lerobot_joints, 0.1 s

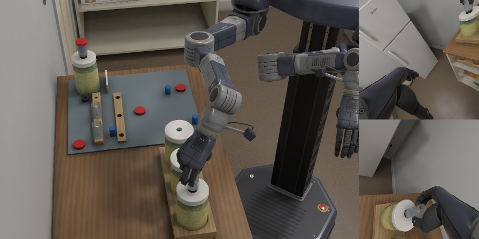R joints 0 98 -86 40 60 -75 39, 710 -49 1082, 1 -17 -99, 100 -1 1, 26, tips 14 25 124, 24 66 125, 6 66 125, -10 43 56, -22 42 51. L joints -59 81 56 137 -78 -98 -50, 355 238 1083, 0 0 -100, -94 -34 0, 96, tips 15 12 123, 21 -106 124, 4 -106 125, -13 -107 122, -28 -104 102. Torso joints 586. Base. Camera 1526 430 2158, -62 -40 -67, -54 84 0
{"right_j1.pos": 0.4, "right_j2.pos": 97.5, "right_j3.pos": -85.7, "right_j4.pos": 39.8, "right_j5.pos": 60.4, "right_j6.pos": -75.1, "right_j7.pos": 39.0, "right_grip.pos": 27, "right_thumb_x.pos": 13.8, "right_thumb_y.pos": 24.8, "right_thumb_z.pos": 124.1, "right_index_x.pos": 23.8, "right_index_y.pos": 65.7, "right_index_z.pos": 125.1, "right_middle_x.pos": 5.8, "right_middle_y.pos": 66.5, "right_middle_z.pos": 124.6, "right_ring_x.pos": -9.9, "right_ring_y.pos": 43.3, "right_ring_z.pos": 55.5, "right_little_x.pos": -21.7, "right_little_y.pos": 41.8, "right_little_z.pos": 50.9, "left_j1.pos": -58.7, "left_j2.pos": 81.3, "left_j3.pos": 55.6, "left_j4.pos": 137.0, "left_j5.pos": -78.5, "left_j6.pos": -98.1, "left_j7.pos": -50.5, "left_grip.pos": 100, "left_thumb_x.pos": 15.1, "left_thumb_y.pos": 12.0, "left_thumb_z.pos": 123.1, "left_index_x.pos": 21.1, "left_index_y.pos": -105.7, "left_index_z.pos": 124.2, "left_middle_x.pos": 4.0, "left_middle_y.pos": -106.2, "left_middle_z.pos": 125.3, "left_ring_x.pos": -12.5, "left_ring_y.pos": -106.9, "left_ring_z.pos": 121.5, "left_little_x.pos": -28.1, "left_little_y.pos": -104.4, "left_little_z.pos": 102.2, "t1.pos": 586.2, "forward.pos": 0.0, "left.pos": 0.0, "turn_left.pos": 0.0}

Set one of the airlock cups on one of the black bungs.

{"right_j1.pos": 0.5, "right_j2.pos": 97.3, "right_j3.pos": -85.8, "right_j4.pos": 40.0, "right_j5.pos": 60.4, "right_j6.pos": -75.1, "right_j7.pos": 39.1, "right_grip.pos": 12, "right_thumb_x.pos": 15.8, "right_thumb_y.pos": 37.8, "right_thumb_z.pos": 121.1, "right_index_x.pos": 22.8, "right_index_y.pos": 58.7, "right_index_z.pos": 123.1, "right_middle_x.pos": 5.8, "right_middle_y.pos": 61.5, "right_middle_z.pos": 122.6, "right_ring_x.pos": -9.9, "right_ring_y.pos": 43.2, "right_ring_z.pos": 55.5, "right_little_x.pos": -21.2, "right_little_y.pos": 41.0, "right_little_z.pos": 51.3, "left_j1.pos": -58.7, "left_j2.pos": 81.4, "left_j3.pos": 55.6, "left_j4.pos": 136.9, "left_j5.pos": -78.5, "left_j6.pos": -98.1, "left_j7.pos": -50.4, "left_grip.pos": 100, "left_thumb_x.pos": 15.1, "left_thumb_y.pos": 12.0, "left_thumb_z.pos": 123.1, "left_index_x.pos": 21.1, "left_index_y.pos": -105.7, "left_index_z.pos": 124.2, "left_middle_x.pos": 4.0, "left_middle_y.pos": -106.2, "left_middle_z.pos": 125.3, "left_ring_x.pos": -12.5, "left_ring_y.pos": -106.9, "left_ring_z.pos": 121.5, "left_little_x.pos": -28.1, "left_little_y.pos": -104.4, "left_little_z.pos": 102.2, "t1.pos": 586.0, "forward.pos": 0.1, "left.pos": 0.0, "turn_left.pos": 0.0}
